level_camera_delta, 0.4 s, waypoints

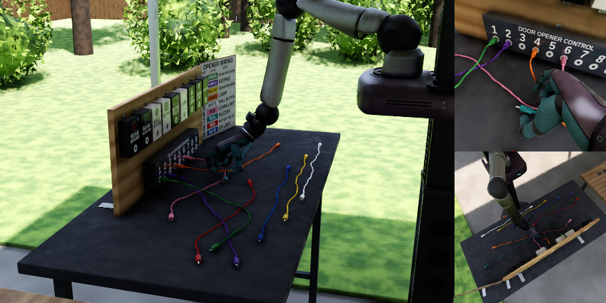R -13 619 1697, -13 88 -45, -96 0 29, 33, tips 16 13 113, 15 80 112, 7 43 74, -10 41 66, -21 39 60. Base. Camera 645, 0 31 95, 100 0 0

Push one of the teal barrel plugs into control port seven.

R500500500500499499480t502515493i502488495m500500500r500500500l500500500 B499500500
